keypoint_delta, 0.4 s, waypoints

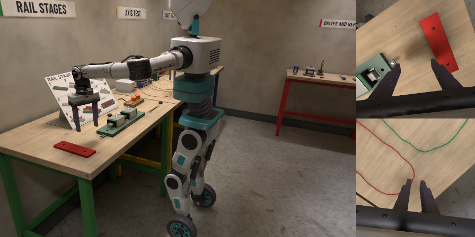R -26 466 1967, 0 100 0, 97 0 22, 22. L -407 503 1067, 1 100 1, -67 1 -74, 79. Base. Camera 588, 2 38 92, 100 -5 0

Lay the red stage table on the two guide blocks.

R500500500 L468521431523500481472502516 B500500500
